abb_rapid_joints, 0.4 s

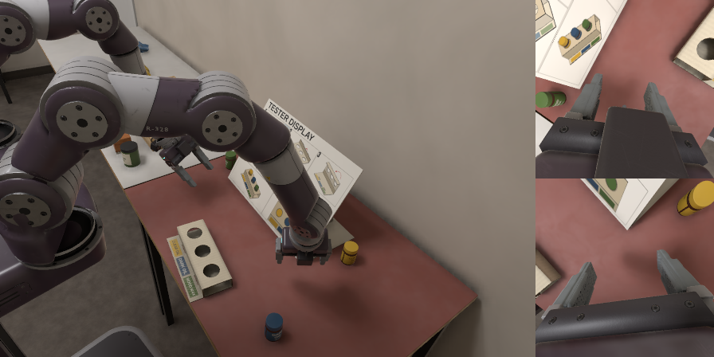R joints 35 39 46 67 44 28 62, 468 -383 909, 28 21 -94, 68 -73 4, 90. L joints -9 43 36 91 -61 -31 -14, 481 20 913, 32 -51 -80, -95 -14 -29, 64. Torso joints 816. Base. Camera -4 -692 1586, 58 53 -63, 70 -71 5
T_ROB_R: MoveAbsJ [34.8,39.0,45.8,67.2,44.1,28.4,62.3], vmax, fine, tool0;
T_ROB_R: g_MoveTo 89.6;
T_ROB_L: MoveAbsJ [-8.8,43.0,35.5,91.4,-61.2,-31.4,-14.4], vmax, fine, tool0;
T_ROB_L: g_MoveTo 64.0;
Set_torso [815.5];
Set_base [0.0,0.0,0.0];

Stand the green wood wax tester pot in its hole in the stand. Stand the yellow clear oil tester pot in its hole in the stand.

T_ROB_R: MoveAbsJ [37.4,59.2,30.6,49.5,44.2,38.2,75.5], vmax, fine, tool0;
T_ROB_L: MoveAbsJ [-3.4,60.4,9.2,86.6,-97.6,-24.1,32.7], vmax, fine, tool0;
Set_base [0.1,0.0,0.0];
